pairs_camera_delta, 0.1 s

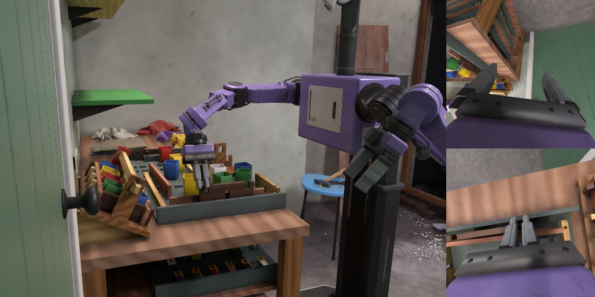R -62 110 1149, 16 95 -27, -94 6 -33, 13. L 308 67 875, -57 79 23, -8 22 -97, 94. Base. Camera 470, 1 -97 -23

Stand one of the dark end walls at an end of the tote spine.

R: position x=-2 y=-44 z=+11 rotation rx=+0.1 ry=-0.1 rz=-0.2 grip=-6 | L: position x=+0 y=+0 z=+0 | base forward=+0 left=+0 turn_left=+0.0
